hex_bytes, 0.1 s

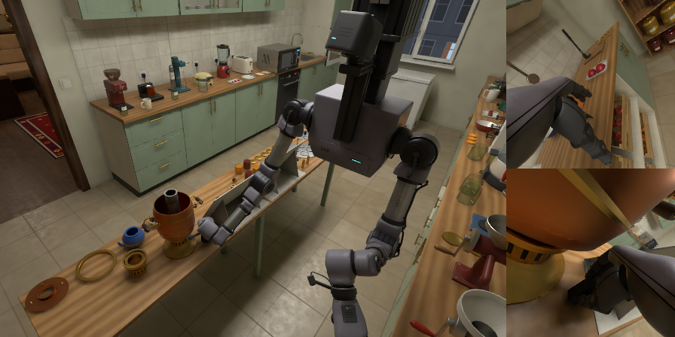R -211 1060 974, 3 98 19, -33 -17 93, 29, tips 15 24 124, 22 68 125, 5 67 125, -11 40 61, -27 37 56. L 263 783 331, 17 97 -19, 12 17 98, 96, tips 15 12 123, 26 -105 124, 5 -106 125, -16 -106 122, -40 -102 103. Base. Camera 1117, 2 55 83, 100 -4 0

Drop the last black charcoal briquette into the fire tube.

7FA8037A7800800800DB18008008008008008008008008008008077F08008067F3800800800800800800000800800800800800800800800800800800800800800800800800800
